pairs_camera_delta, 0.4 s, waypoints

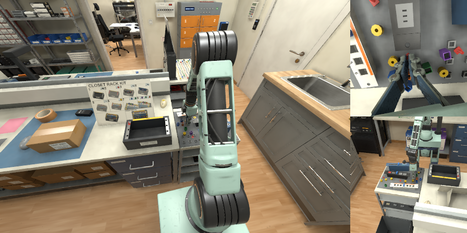R 91 45 839, 0 69 73, 32 69 -65, 4. Base. Camera 675, 0 -69 -72

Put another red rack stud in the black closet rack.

position x=-35 y=-35 z=-50 rotation rx=-0.1 ry=+2.4 rz=+2.7 grip=-4 | base forward=+0 left=+0 turn_left=+0.0
